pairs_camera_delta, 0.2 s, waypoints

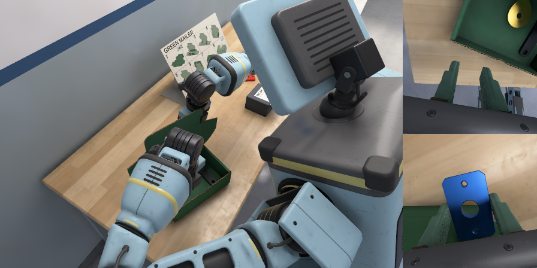R -38 -26 933, -16 55 82, 65 -56 51, 54. L -47 159 732, -4 63 78, 66 -56 49, 30. Base. Camera 834, 0 -66 -75

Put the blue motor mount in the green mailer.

R: position x=+1 y=+0 z=+0 rotation rx=+0.2 ry=+0.3 rz=+0.0 grip=-10 | L: position x=+1 y=+0 z=+0 | base forward=-2 left=+4 turn_left=+0.0
